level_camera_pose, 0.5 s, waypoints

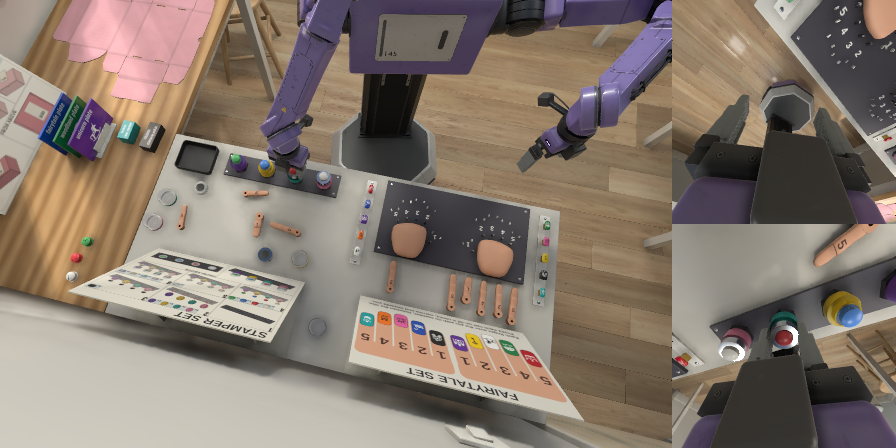R -141 925 435, 0 100 0, -92 0 38, 38. L 480 819 410, 0 100 0, -93 0 -38, 94. Base. Camera 984, -2 96 29, 100 3 0
R465731359500600500408500538038 L620705352500600500407500462094 B500500500

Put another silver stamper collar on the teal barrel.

R465731359500600500436500576053
